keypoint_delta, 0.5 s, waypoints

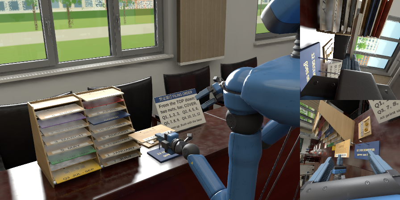R 250 478 1472, -86 51 0, 42 69 59, 94. L 21 602 1327, -60 1 80, 0 -100 1, 5. Base. Camera 1509, -1 30 95, 100 3 0

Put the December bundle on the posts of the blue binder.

L583510567511503506510493506 B500500500
